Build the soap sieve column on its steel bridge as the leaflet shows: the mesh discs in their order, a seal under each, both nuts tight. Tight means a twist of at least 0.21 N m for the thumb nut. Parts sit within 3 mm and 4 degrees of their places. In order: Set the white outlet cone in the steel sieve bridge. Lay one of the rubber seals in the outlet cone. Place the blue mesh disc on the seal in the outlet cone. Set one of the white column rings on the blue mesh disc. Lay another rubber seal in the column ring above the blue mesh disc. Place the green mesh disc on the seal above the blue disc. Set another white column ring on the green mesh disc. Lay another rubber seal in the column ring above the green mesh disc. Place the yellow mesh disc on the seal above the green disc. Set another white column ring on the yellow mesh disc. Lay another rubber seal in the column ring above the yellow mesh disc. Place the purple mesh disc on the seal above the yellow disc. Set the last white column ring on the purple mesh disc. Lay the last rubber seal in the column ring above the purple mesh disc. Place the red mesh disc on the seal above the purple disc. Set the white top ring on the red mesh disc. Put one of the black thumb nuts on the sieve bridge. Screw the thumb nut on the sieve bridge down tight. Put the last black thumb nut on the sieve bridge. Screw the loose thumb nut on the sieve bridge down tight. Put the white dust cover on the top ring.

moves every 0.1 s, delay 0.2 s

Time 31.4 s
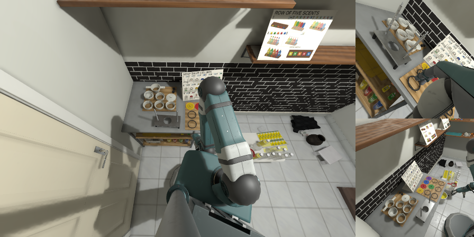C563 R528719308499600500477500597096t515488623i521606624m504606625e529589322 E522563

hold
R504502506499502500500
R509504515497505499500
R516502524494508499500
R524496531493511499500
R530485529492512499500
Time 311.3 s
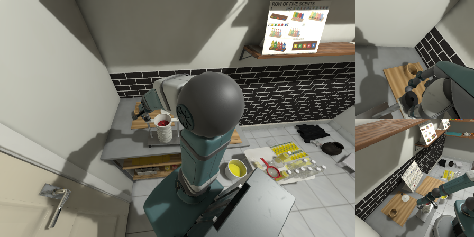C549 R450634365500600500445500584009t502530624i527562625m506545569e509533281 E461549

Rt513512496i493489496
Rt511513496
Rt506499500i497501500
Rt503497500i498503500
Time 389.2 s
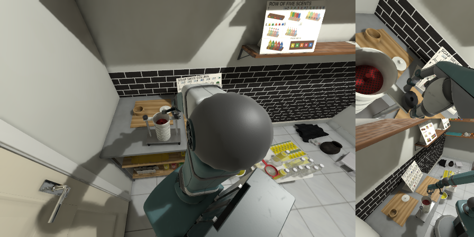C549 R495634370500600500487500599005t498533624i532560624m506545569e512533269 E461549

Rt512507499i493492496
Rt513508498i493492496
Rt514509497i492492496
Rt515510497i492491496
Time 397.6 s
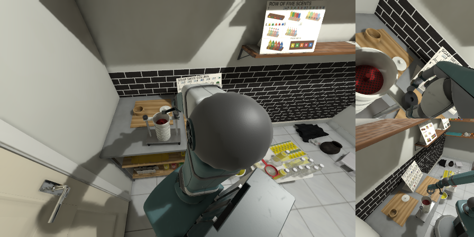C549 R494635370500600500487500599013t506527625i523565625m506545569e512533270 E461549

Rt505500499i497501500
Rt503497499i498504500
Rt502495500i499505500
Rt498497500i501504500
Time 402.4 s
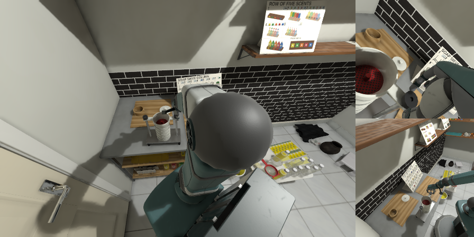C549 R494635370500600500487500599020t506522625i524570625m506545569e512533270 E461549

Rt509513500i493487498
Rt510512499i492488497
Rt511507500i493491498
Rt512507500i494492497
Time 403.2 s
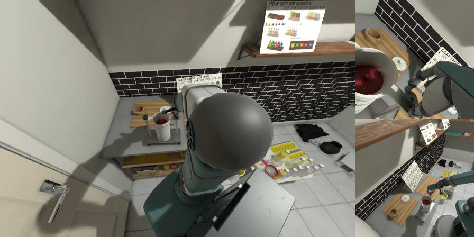C549 R494634370500600500487500599008t501530625i529561625m506545569e512533269 E461549

Rt514512496i493490496
Ri496489497
Rt510514496i498488497
Rt505498500i497503500
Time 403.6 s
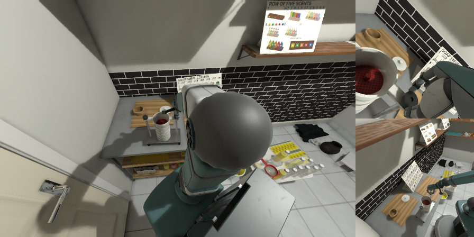C549 R494635370500600500486500599014t510526625i519566625m506545569e512533270 E461549

Rt504495500i498506500
Rt502496500i500505500
Rt494498500i507503500
Rt485503500i514497500
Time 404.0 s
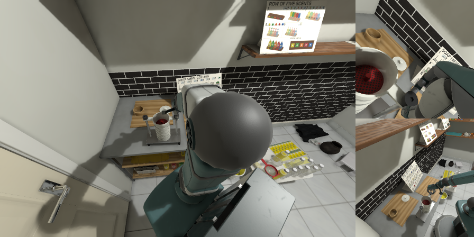C549 R494635370500600500486500599018t515523625i515569625m506545569e512533270 E461549

Rt481508500i517493500
Rt486510500i512491500
Rt497511500i504490499
Rt507513500i496488498
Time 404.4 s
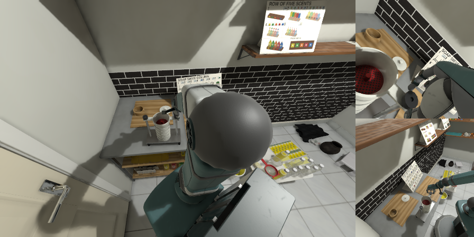C549 R494635370500600500487500599018t503524625i528569625m506545569e512533270 E461549

Rt511514499i492487496
Rt511508500i493491498
Rt511507499i494492497
Rt512507499i494492497
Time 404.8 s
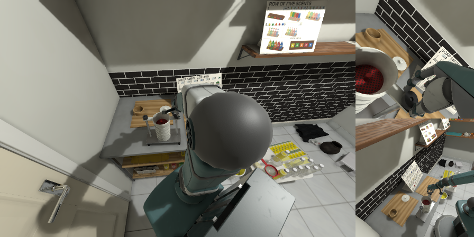C549 R494635370500600500487500599004t499533625i531560625m506545569e512533270 E461549

Rt513507498i493492496
Rt515508498i492493496
Rt516509497i492493496
Rt516510498i492492497
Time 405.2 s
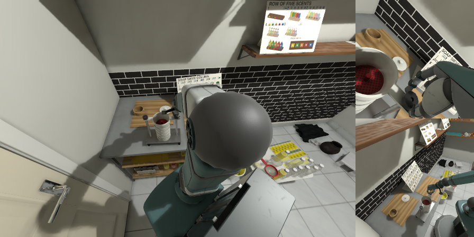C549 R494635370500600500486500599007t500531624i527561625m506545569e512533270 E461549

Rt517511497i494491497
hold
Rt511498500i496503500
Rt510496500i497506500
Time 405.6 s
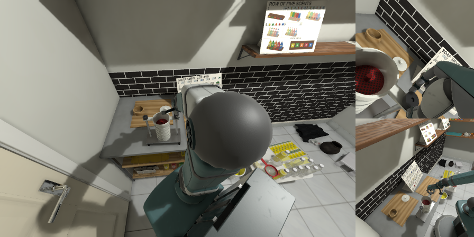C549 R494635370500600500486500599013t505527624i518565625m506545569e512533270 E461549

Rt508495500i497506500
Rt498497500i504504500
Rt487501500i511499500
Rt482506500i517494500
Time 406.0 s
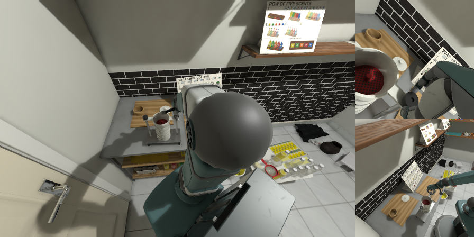C549 R494635370500600500486500599020t516523624i515570625m506545569e512533270 E461549

Rt483509500i515492500
Rt493510500i508491499
Rt503512500i498489498
Rt510514499i493487497
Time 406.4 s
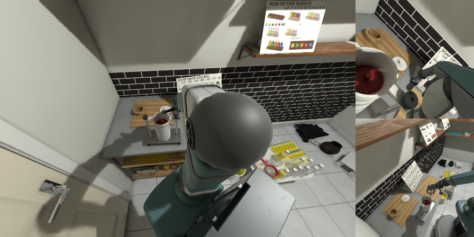C549 R494635370500600500487500599016t499525625i531567625m506545569e512533270 E461549

Rt512509500i493490498
hold
Ri494492497
Rt512507499i494492497
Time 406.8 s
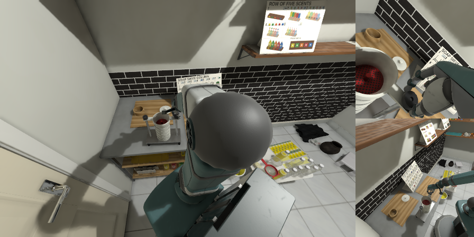C549 R494635370500600500487500599005t500533625i530560625m506545569e512533270 E461549

Rt513507499i493493497
Rt514508498i493493496
Rt515508498i493493496
Rt517509498
Ri495492497
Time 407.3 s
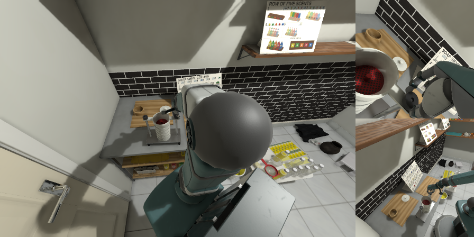C549 R494635370500600500486500599007t499531624i526561625m506545569e512533270 E461549

Rt511496502i496504501
Rt510494502i498507501
Rt509493501i499508500
Rt502497500i503504500
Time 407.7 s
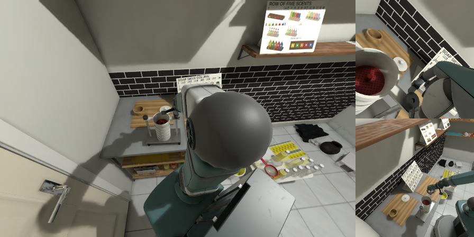C549 R494635370500600500486500599011t500528623i521564624m506545569e512533270 E461549

Rt494500500i507500500
Rt489505500i511496500
Rt488508500i512493500
Rt493509500i507492500
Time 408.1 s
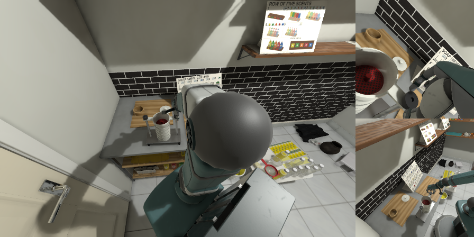C549 R494635370500600500486500599021t507522624i523571625m506545569e512533270 E461549

Rt501510500i500490499
Rt508513499i493488497
Rt511513499i492487496
Rt512507500i494491497
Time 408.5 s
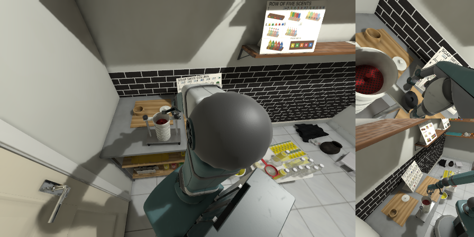C549 R494635370500600500487500599007t497531625i533562625m506545569e512533270 E461549

Ri494492497
hold
Rt512507499i494492497
Ri494492497
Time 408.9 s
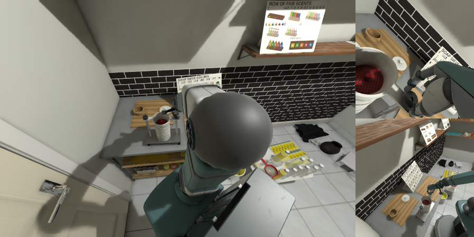C549 R494635370500600500487500599005t500532625i530560625m506545569e512533270 E461549

Rt513508499i494493497
Rt514508499i494493497
hold
Rt515508499
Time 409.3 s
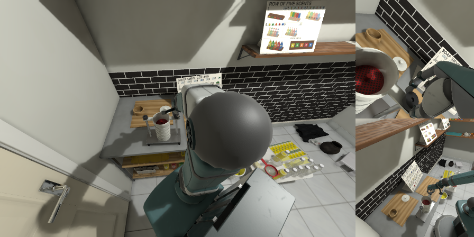C549 R494635370500600500486500599007t499531624i526561625m506545569e512533270 E461549

Rt511507499i498494497
Rt507499500i499502499
Rt505493501i501507500
Ri500508501
Rt507494502i498506501
Rt508496501i494504501
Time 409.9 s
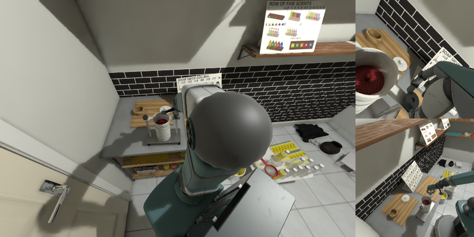C549 R494635370500600500486500599012t501528623i524565624m506545569e512533270 E461549

Rt510497500i492503500
Rt499500500i501500500
Rt501500500i499500500m500499502
Rt503500500i497501500m500499505
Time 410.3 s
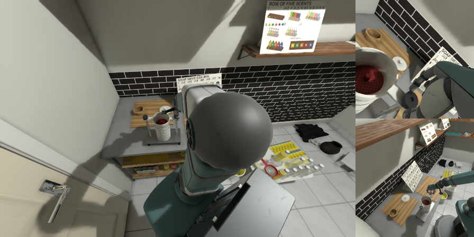C549 R494635370500600500487500599022t511522625i520571625m506545569e512533270 E461549

Ri495501500
R500500500500498499500t504499500i496501500
R500501500501494496500
R499501500501490493500
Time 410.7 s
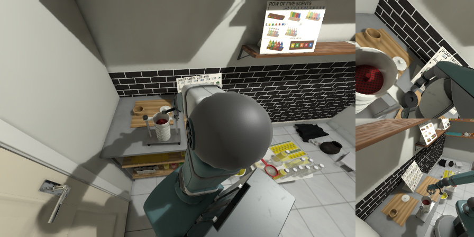C549 R494635370500600500487500599021t514522625i517572625m506544573e512533270 E461549

R499501499502488492500
R498500499502488492500
R498500499503488492500
R498500499503489493500
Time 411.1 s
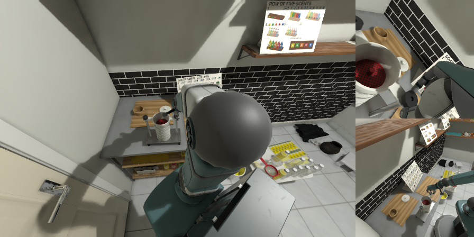C549 R495635370509600502474500596022t515521625i515573625m506544574e512533270 E461549

R498500499503490493500
R499500499502492495500
R500500500501496497500
R500500500
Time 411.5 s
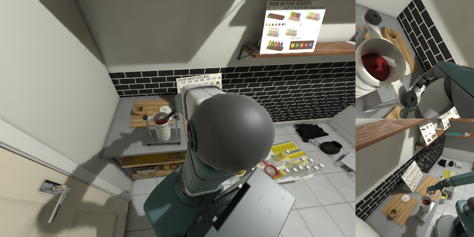C549 R494635370519598509458500591022t515521625i515573625m506544574e512533269 E461549

hold
hold
Rt500506500i500495500
hold
Rt500506500i500495500
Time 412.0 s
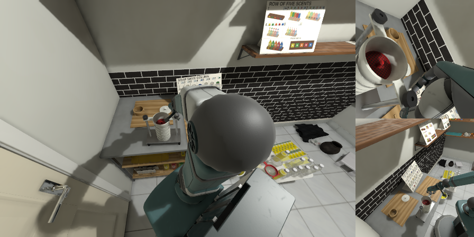C549 R494635370521597511454500589022t515521625i515573625m506544574e512533269 E461549

Rt500501500i500495500
Rt500504499i500497500
Rt501511497i501491498m500500498
Rt501519495i502484495m500500497
Rt502521494i503481494m500500497
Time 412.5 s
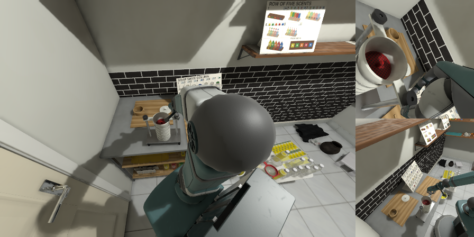C549 R494635370521597511455500589015t515526625i515568626m506544573e512533269 E461549

R500500501500502501500t502522494i503480494m500500497
R500500501498506504500i503481494m500500497
R500500501497509506500m500500497
R501500501497511507500m500500497
R501500501497512508500
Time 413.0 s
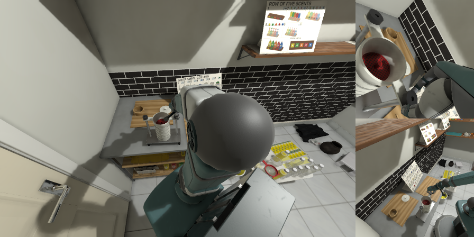C549 R494635370517598508460500592014t515526625i516567625m506544569e512533269 E461549

R501500501498512508500m500500497
R502500501498512508500
R502500501498512507500t507522493m500500497
R502500501499511507500
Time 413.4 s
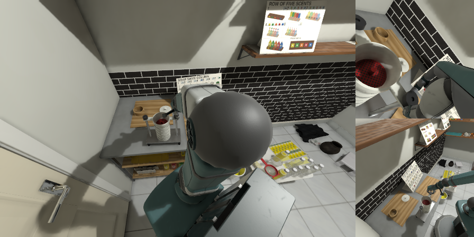C549 R494635370507600502476500597013t511527624i516566625m506544566e512533270 E461549

R503500501499512508500t510521493m500501498
R503500500499512508500
R503500500500512508500t512522494m500501499
R504500500500512508500
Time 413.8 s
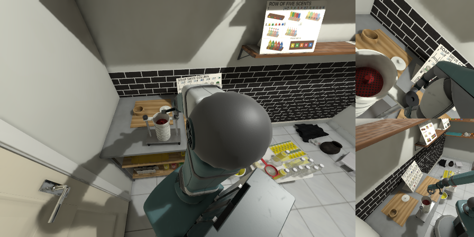C549 R494635370495600500493500600013t509527624i517566625m506544563e512533270 E461549

R504500500500512508500t515521494
R503500500500510507500
R503500500t517522494
R503500500500502501500
